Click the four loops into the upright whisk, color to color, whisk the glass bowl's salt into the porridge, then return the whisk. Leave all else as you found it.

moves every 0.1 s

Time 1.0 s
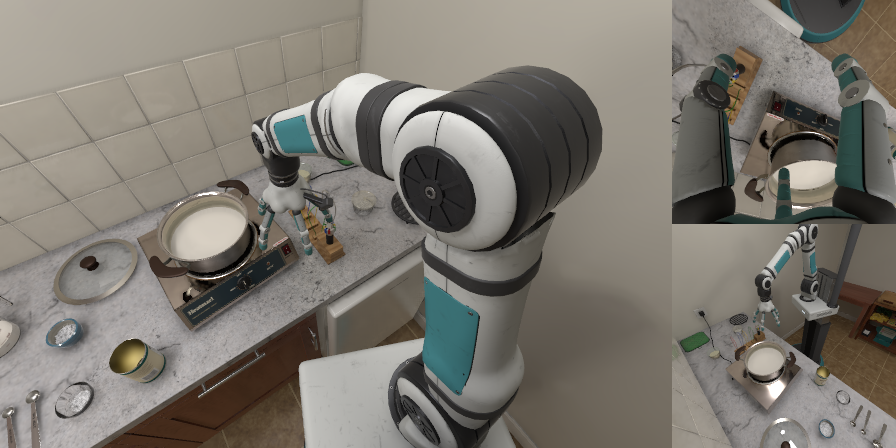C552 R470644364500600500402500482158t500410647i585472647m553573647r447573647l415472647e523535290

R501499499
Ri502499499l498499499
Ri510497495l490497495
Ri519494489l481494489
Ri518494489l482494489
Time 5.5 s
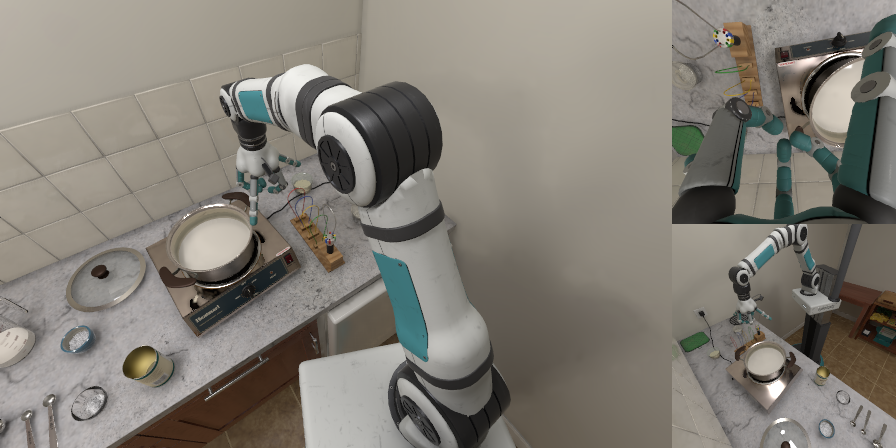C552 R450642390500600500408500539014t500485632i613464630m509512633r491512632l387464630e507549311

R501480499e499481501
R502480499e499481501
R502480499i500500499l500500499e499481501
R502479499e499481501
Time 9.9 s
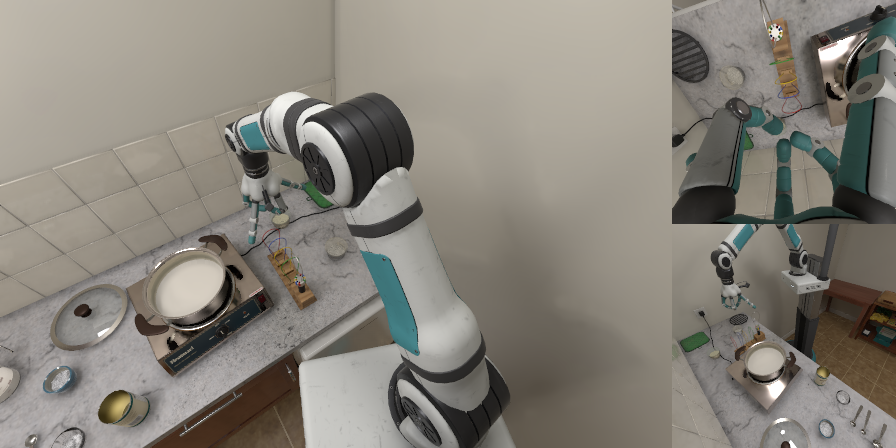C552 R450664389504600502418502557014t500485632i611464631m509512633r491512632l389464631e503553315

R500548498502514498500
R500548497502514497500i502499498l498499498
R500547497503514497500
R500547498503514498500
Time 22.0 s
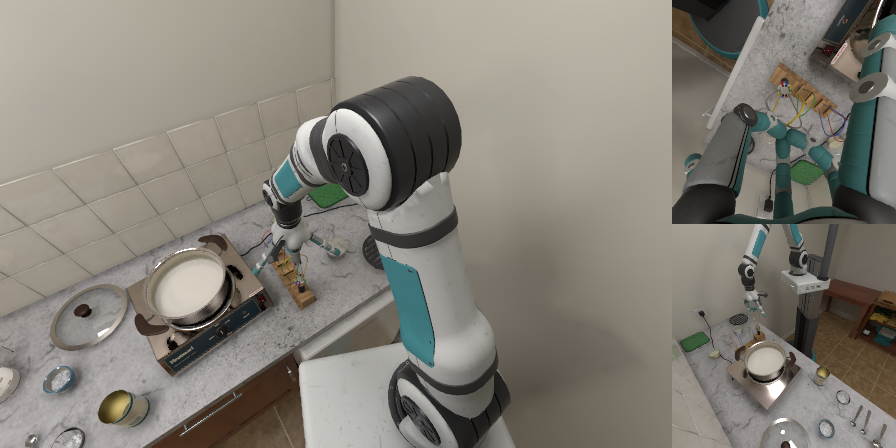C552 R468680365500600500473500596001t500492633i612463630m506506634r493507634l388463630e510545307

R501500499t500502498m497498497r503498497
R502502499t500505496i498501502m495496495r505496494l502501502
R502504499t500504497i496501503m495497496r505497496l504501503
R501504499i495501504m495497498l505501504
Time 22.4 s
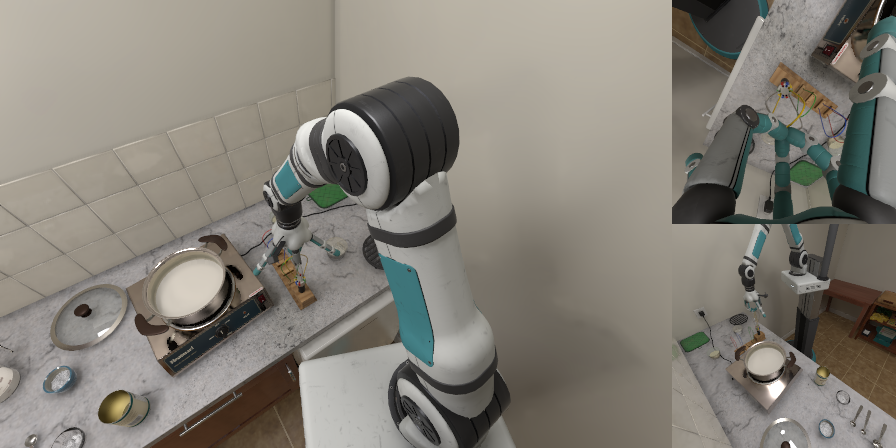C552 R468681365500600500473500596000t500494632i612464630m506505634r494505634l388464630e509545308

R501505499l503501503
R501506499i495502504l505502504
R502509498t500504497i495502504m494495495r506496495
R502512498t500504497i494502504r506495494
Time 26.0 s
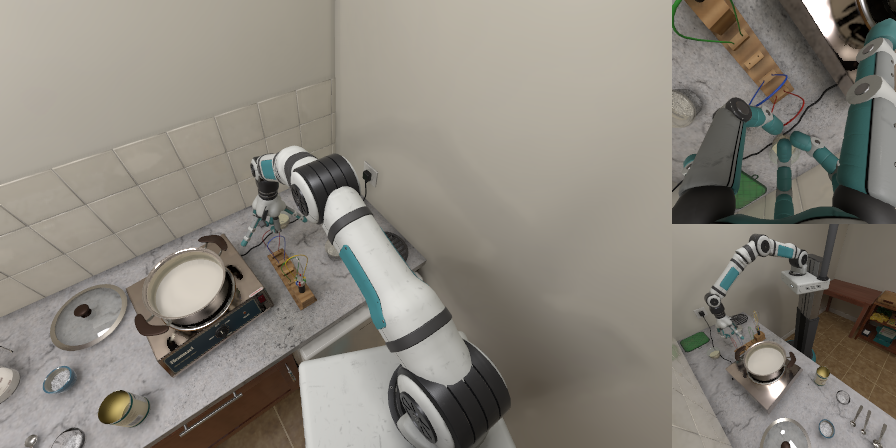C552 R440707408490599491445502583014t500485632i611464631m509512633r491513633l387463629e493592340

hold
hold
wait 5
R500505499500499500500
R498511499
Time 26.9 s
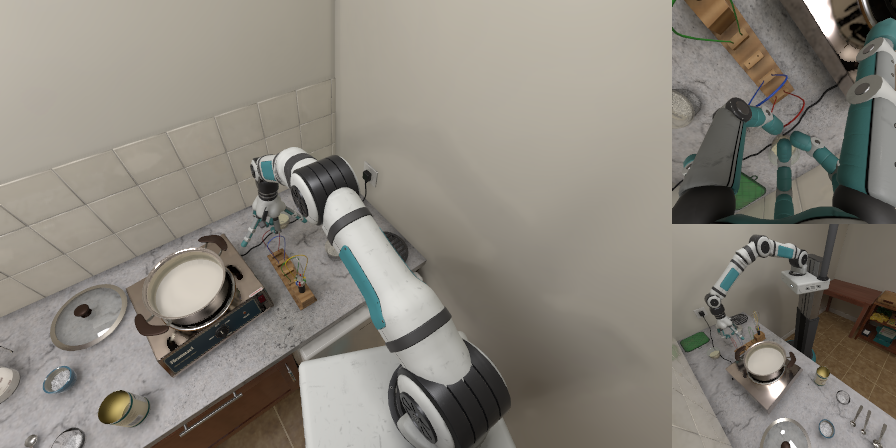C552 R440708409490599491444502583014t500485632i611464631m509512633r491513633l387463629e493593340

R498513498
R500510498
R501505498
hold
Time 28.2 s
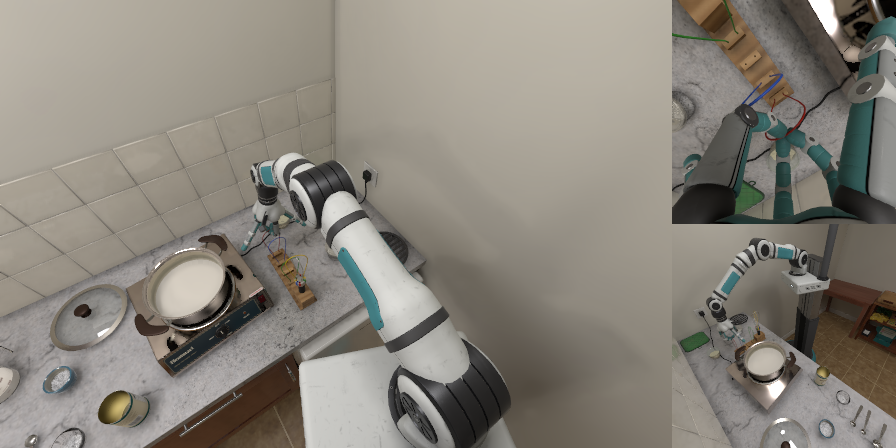C552 R439713408490599491444502583002t500492634i611464631m506506636r494507635l387463629e492596341

Ri499500500
Rl503501503
Ri501500499
R502495499
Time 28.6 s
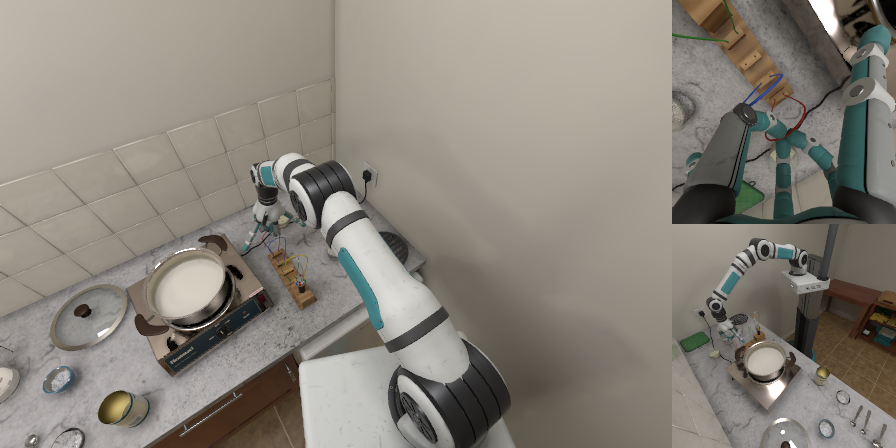C552 R439713408491599491444503583003t500491633i607465634m506507634r494507633l389464631e492596341

R501489500
R501482500500499500500
R501476499500497500500
R502467498500494500500
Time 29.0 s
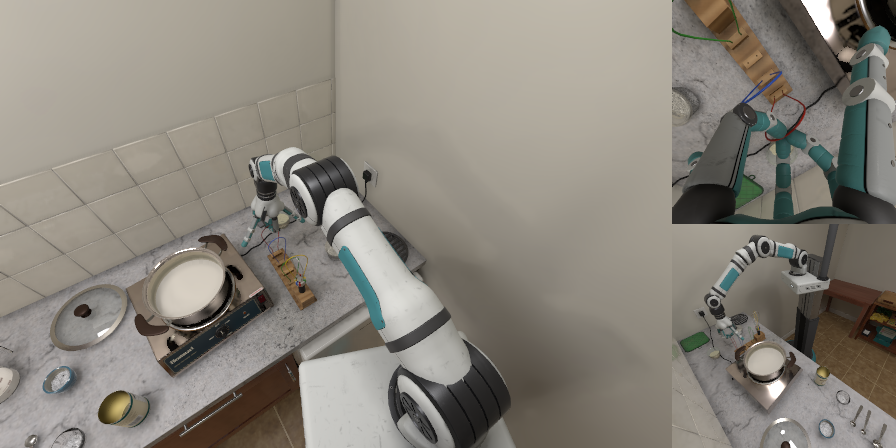C552 R439706408491599490442502582003t500491633i607466635m506507634r493507633l390464632e493592340

R501457499500490500500
R501451499500487500500
R501449499500486500500
R502448499500486500500
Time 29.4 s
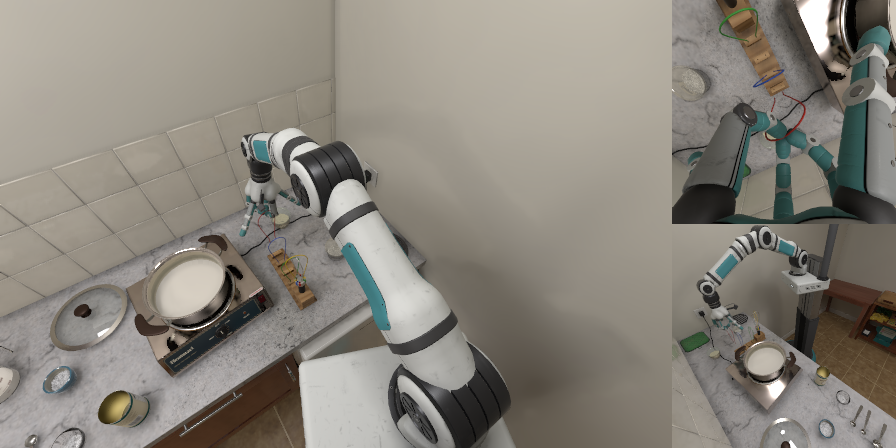C552 R439686408492599489429502570002t500491633i607466635m506507634r493507633l390464632e494582336

R502448499499486500500
R502448497499486500500
R504450494500486499500
R508454487500485500500
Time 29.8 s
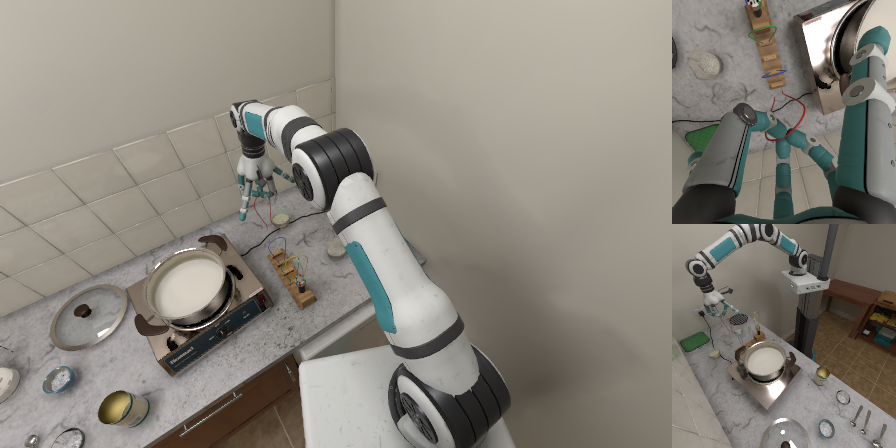C552 R439664407495599488415502553002t500491633i607466635m506507634r493507633l390464632e496574332

R514462478500484500500
R518471471500485500500
R520479466499487500500
R522485464499488500500
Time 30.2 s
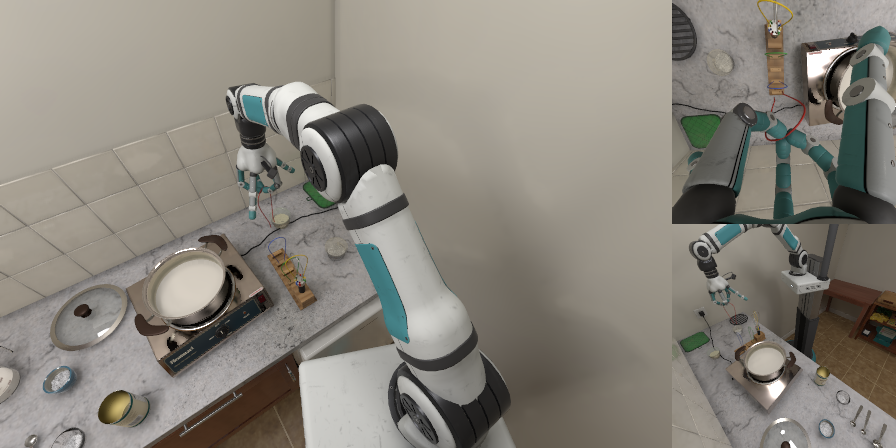C552 R446651396498599487406502533002t500491633i607466635m506507634r493507633l390464632e502559323

R522488464500488500500
R522488464500488499500
R522488463499488499500
R522489464499488500500
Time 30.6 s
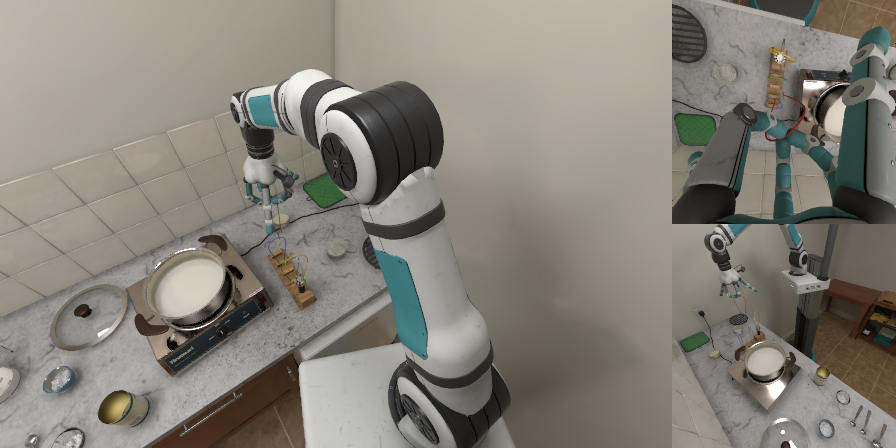C552 R454647383500599487402502518002t500491633i607466635m506507634r493507633l390464632e509547310

R522489465500489500500
R520490468500490500500
R516491473499492500500
R510494483499495499500
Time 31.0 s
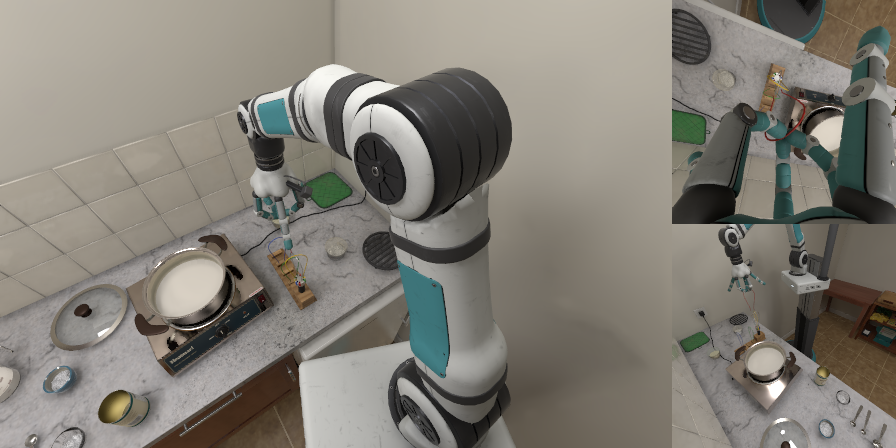C552 R463642367502599487400502500002t500491633i607466635m506507634r493507633l390464632e516539299

R505497493
R502499498500499500500
hold
hold
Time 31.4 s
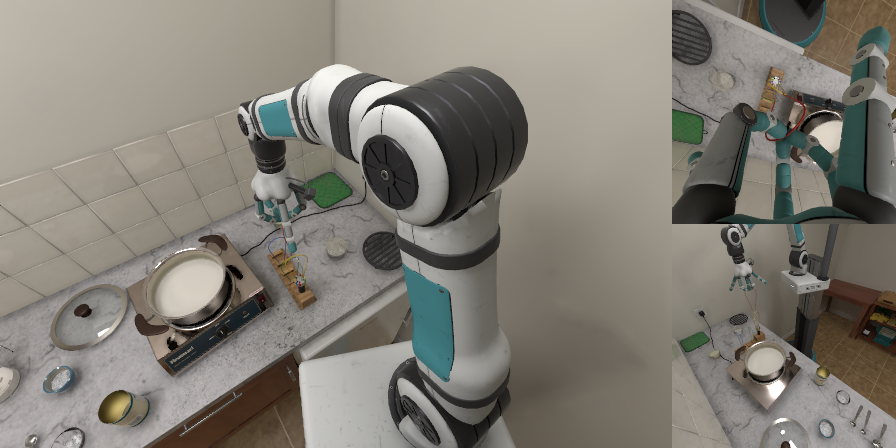C552 R464642365503599487400502498002t500491633i607466635m506507634r493507633l390464632e517538298

hold
hold
R503501499500501500500
R504503499
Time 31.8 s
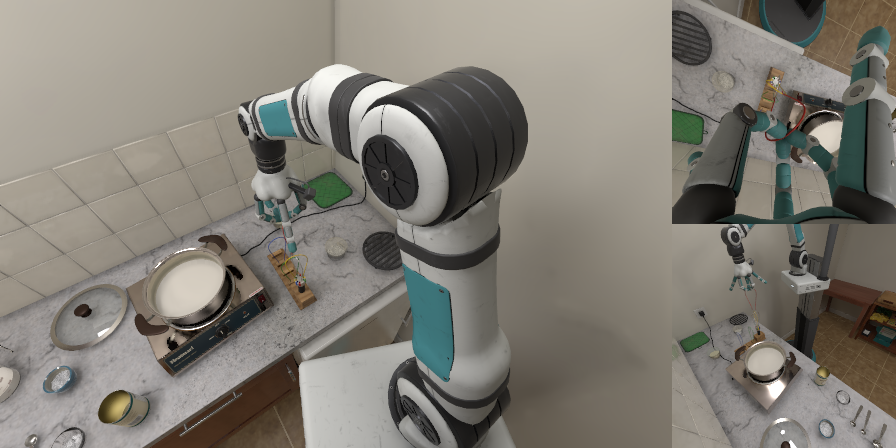C552 R464642366503599487400503498002t500491633i607466635m506507634r493507633l390464632e517538298

R505504498500501500500
R505504498500501500500
R505504498500501500500
R505504498500501500500
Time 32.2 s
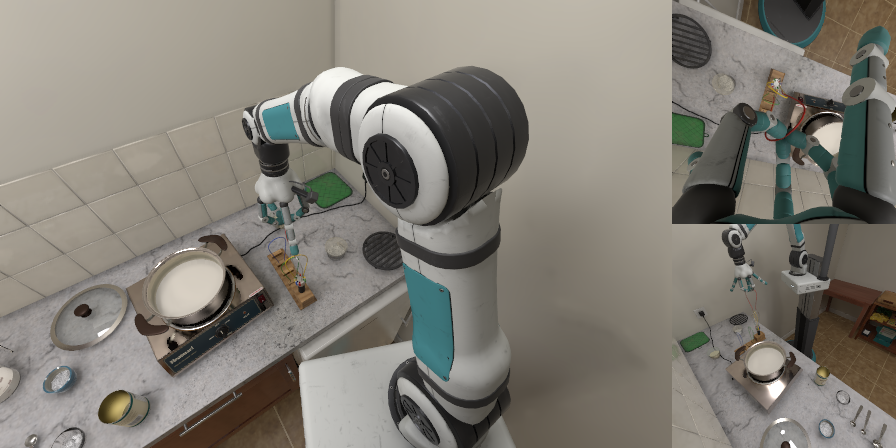C552 R466644365503599487400503500002t500491633i607466635m506507634r493507633l390464632e517538298

R504506498
R502509499
R501510499
R502512499
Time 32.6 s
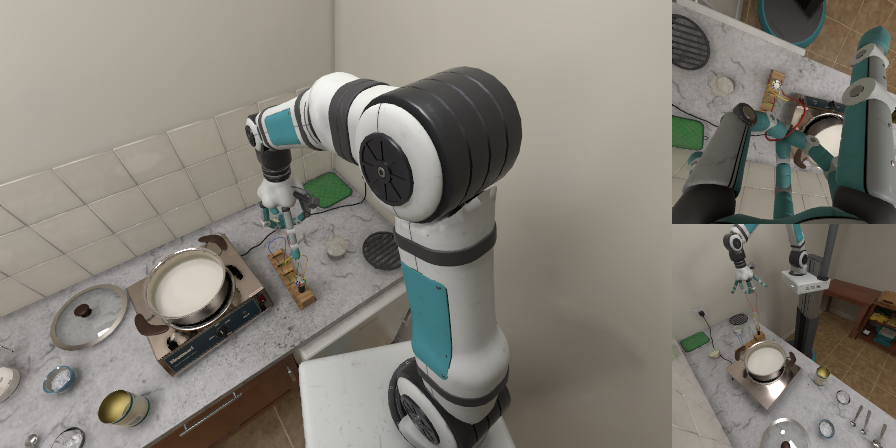C552 R466648365503599487400503500002t500491633i607466635m506507634r493507633l390464632e516539299

R502520499
R502530499
R501537499
R501540499
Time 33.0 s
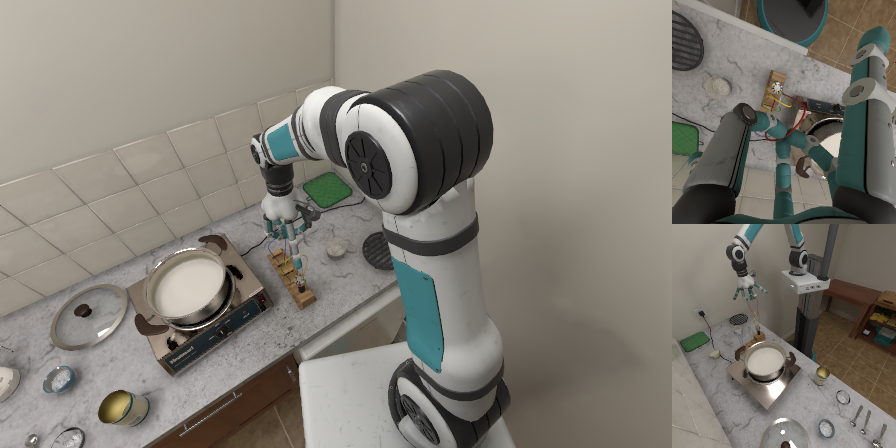C552 R466661365503599487400503500002t500491633i607466635m506507634r493507633l390464632e513542304

R501539499
R502535499
R502529499
R502521499
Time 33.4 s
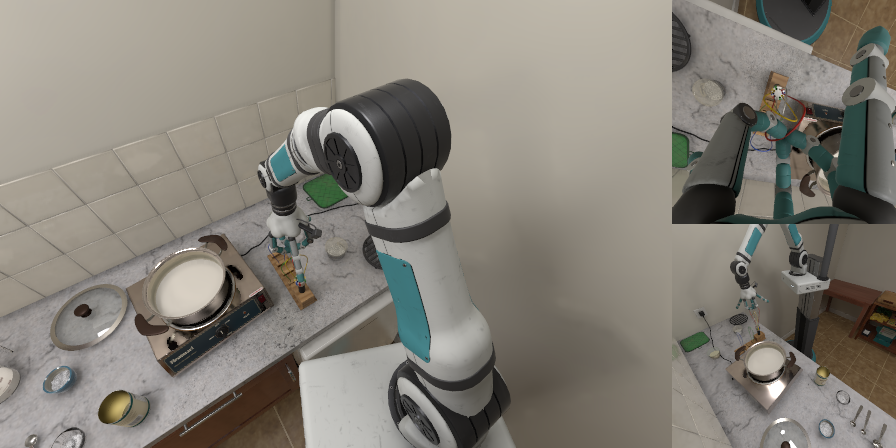C552 R466675365503599487400503500002t500491633i607466635m506507634r493507633l390464632e509547311

R502511499
hold
hold
hold
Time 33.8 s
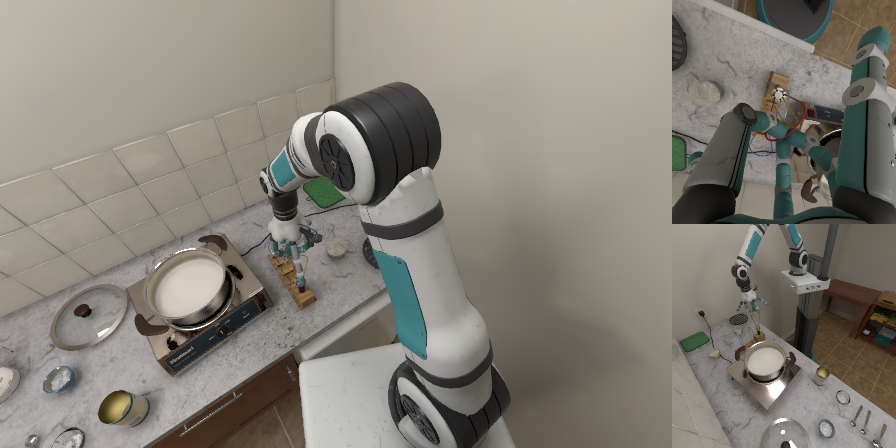C552 R466680365503599487400503500002t500491633i607466635m506507634r493507633l390464632e508548312

hold
R500499499
hold
R500499499
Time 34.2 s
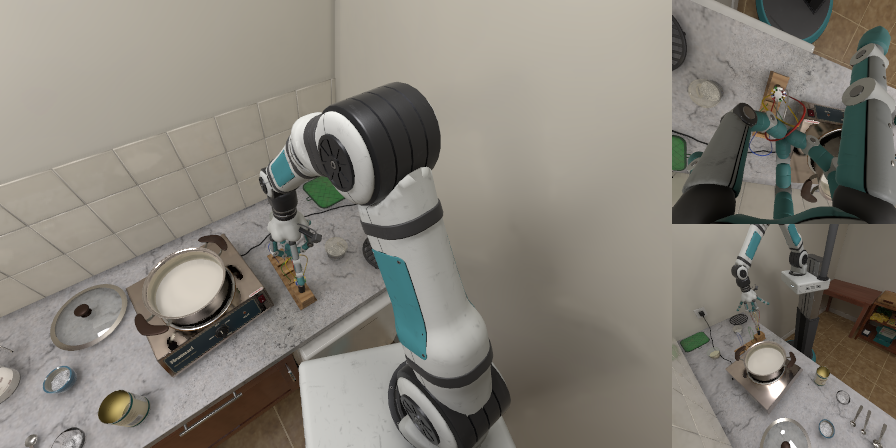C552 R466680365503599487400503500002t500491633i607466635m506507634r493507633l390464632e508548312

R499499499501501500500
hold
R500498498
hold
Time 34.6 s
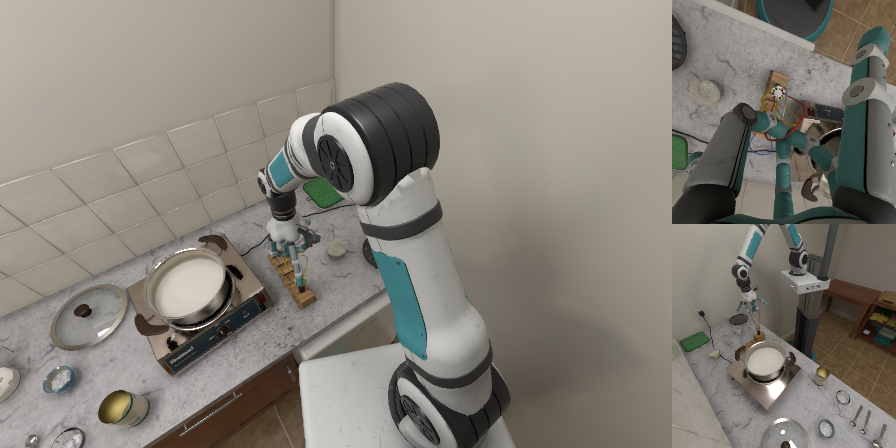C552 R465680365503599488400503501002t500491633i607466635m506507634r493507633l390464632e507548312

R501499499
hold
hold
hold
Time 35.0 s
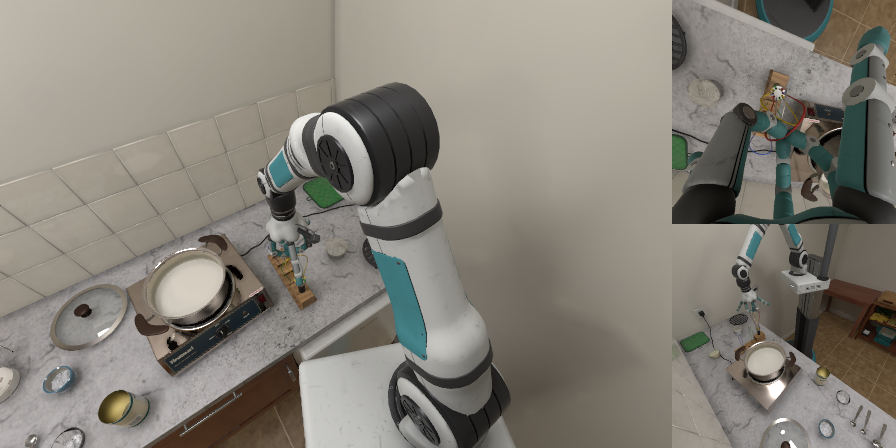C552 R465680365503599488400503501002t500491633i607466635m506507634r493507633l390464632e507548312

R502501499500499500500
R503504500
R503505500
R502504499500500501500
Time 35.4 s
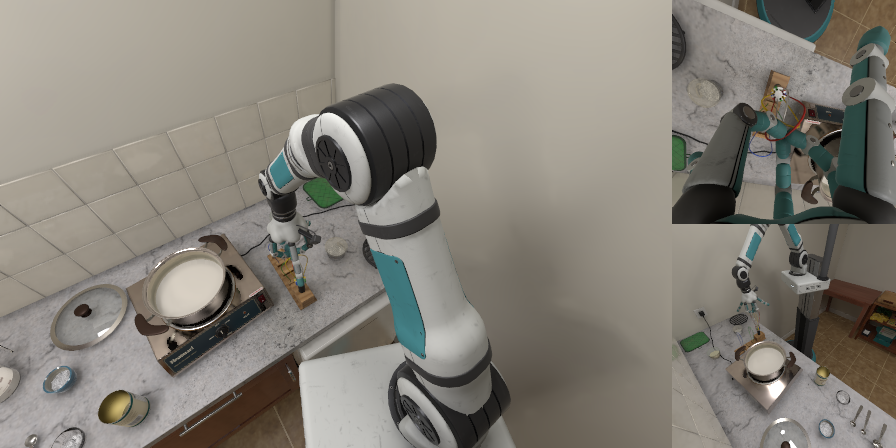C552 R466681365503599488400503500002t500491633i607466635m506507634r493507633l390464632e507549313

R504503499500500503500
R507502499500500504500
R506502499
R503503499
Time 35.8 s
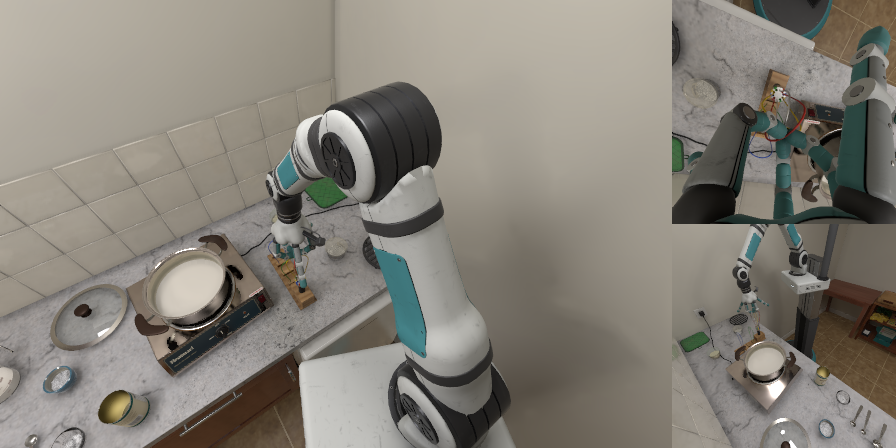C552 R467683365499599487400499501002t500491632i607466635m506507634r494507633l390464632e508549313

R501503499
hold
hold
hold
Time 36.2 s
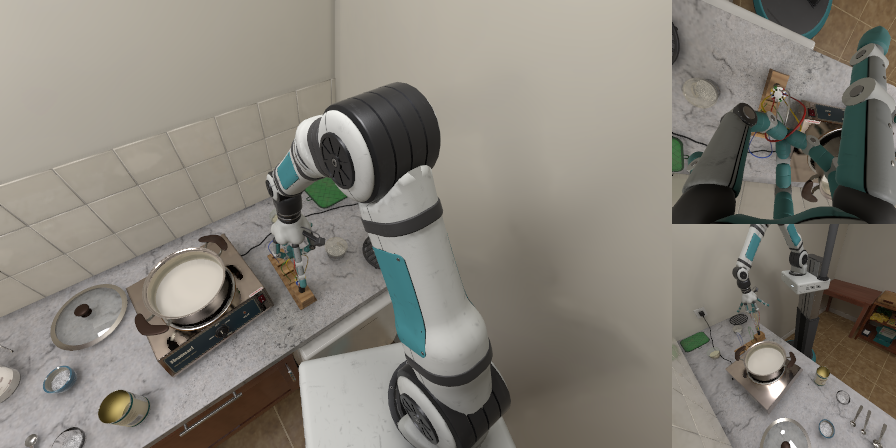C552 R467683366499599487400499501002t500492631i607466635m507506633r494507633l390464632e508549314

Rt500500501
R501499499
hold
hold
hold
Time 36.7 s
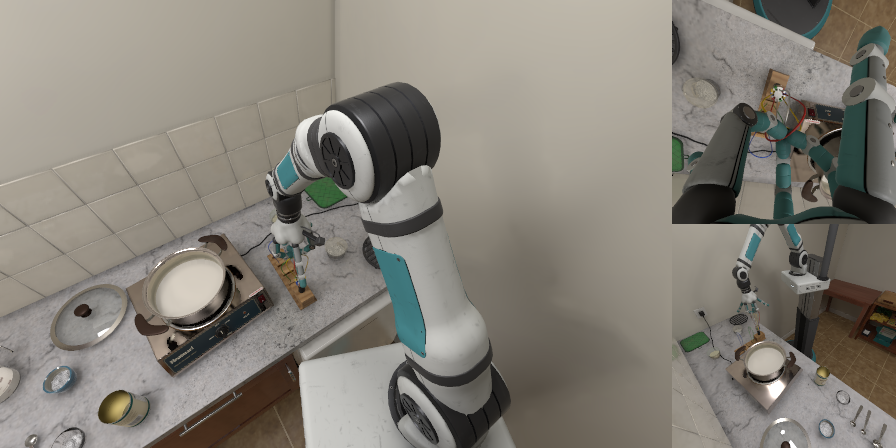C552 R467683365499599487400499500002t500491632i607466635m507507634r494507633l390464632e508549313

R502499499
hold
R501499499
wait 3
Ri502499498m499499499r501499499
Ri501500500m499500500r501500500
Rt500499500m500501500r500501500
Rm501501500r499501500
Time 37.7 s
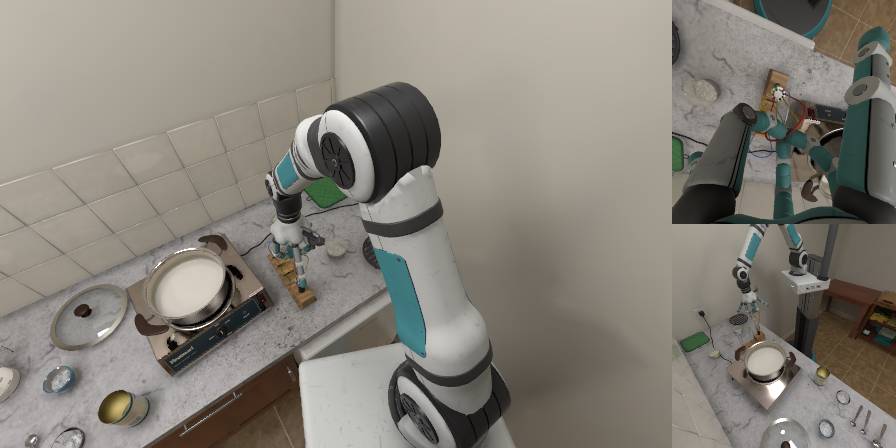C552 R467683365499599487400499500003t500491632i607466635m507507634r493508634l390464632e508549313

Rt500498500i500500501
Rt500498500i500499500m501501499r499501499
Rt500495500m502503500r498503500
Rt500495500m502503500r498503500
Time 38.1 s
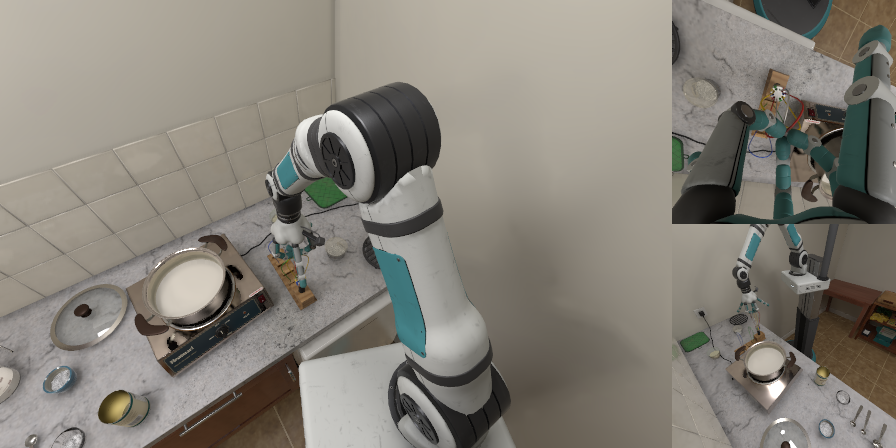C552 R467683365499599487400499500007t500489632i607465634m508509633r492509633l390464632e508549313

hold
Rt500499500i501500499m501502500l499500500
R502497499i503499497m500501499r501500499l498500498
R502492499501500501500i505499496m499501499l498499498
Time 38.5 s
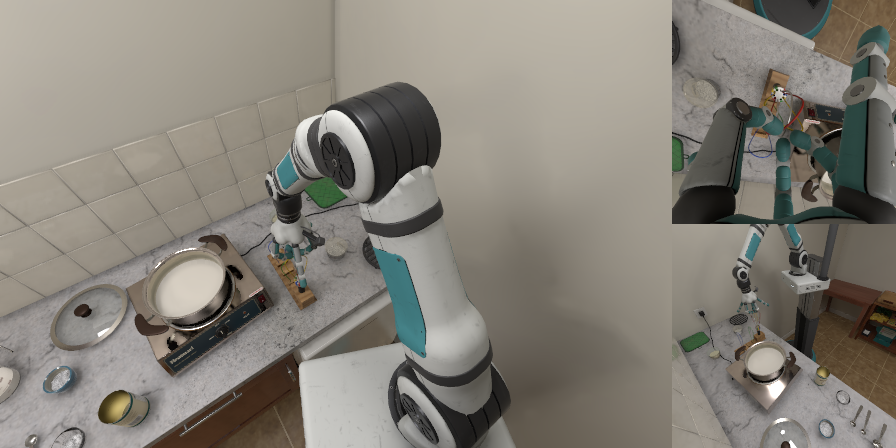C552 R467682365499599487400499500013t500485632i606465635m510511633r491511633l390464632e508549313

R503489498504499501500i504499497l497499497
R504491495509498500500i506498494
R504495494511497500500i504499496
R503497496507498500500i503499497l497499497
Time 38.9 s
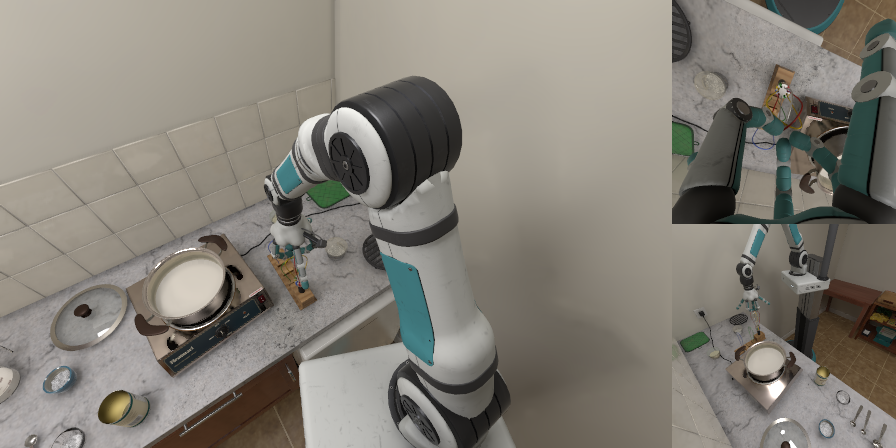C552 R468679364499600498400499497013t500485632i611464631m509512633r491511632l390464632e510544307

hold
hold
Rt500502500m498498500r502498500l498499498
Rt500504500m497496500r503496500
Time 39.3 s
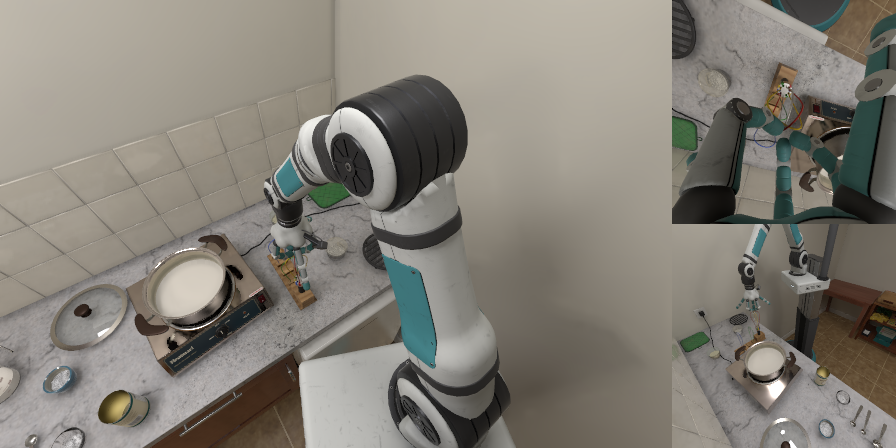C552 R468679365499600500400499497012t500486632i613463629m508511633r492511632l389464631e511544306

hold
Rt500504501m497496500r503496500
Rt500504500m496495500r504496500
Rt500505500m496495501r505495501l499500499
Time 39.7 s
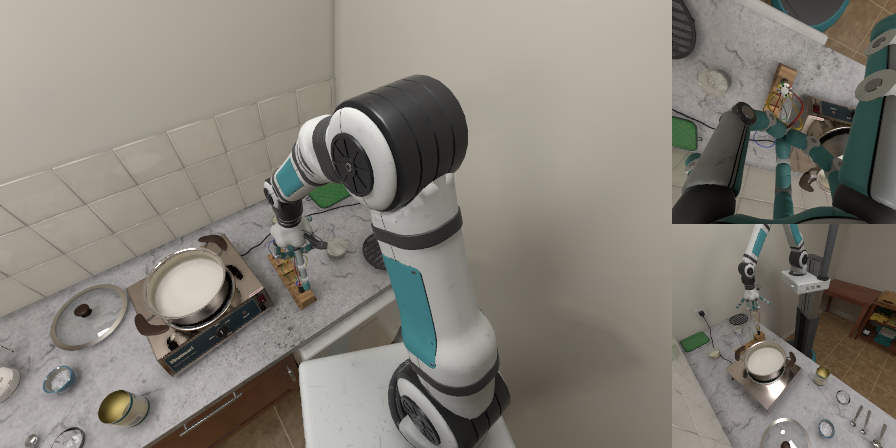C552 R468679365499600500400499497004t500490633i613463629m507508634r493507633l388463630e511544306

R501500499t500505500m495495501r505496501
R501502499t500502499m496498497r503498497
R502504499t500503498i496501504m495497496r505497497l501500501
R502504499t500503497i494502505m495496496l502501502
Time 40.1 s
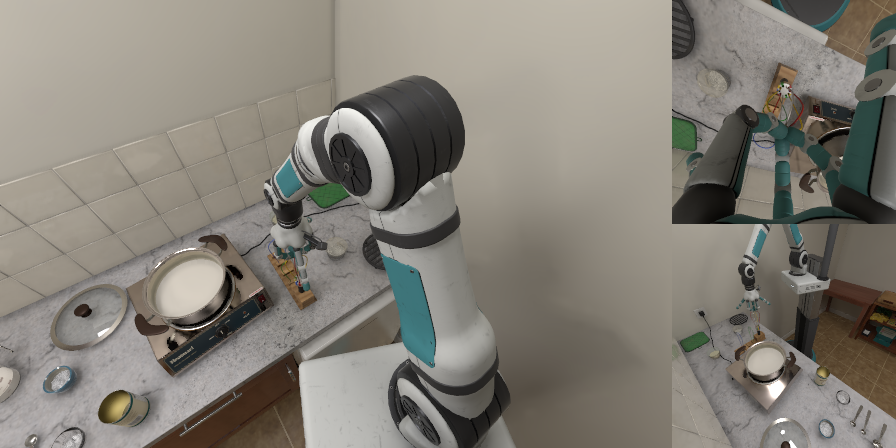C552 R468680365499600500400499497000t500493633i612464629m506505636r494505635l389464631e510544307

R502505499i494502505r505497498l503501503
R501507498t500503498r504497498
R502510498i495502504l503501502
R502513498m496498498
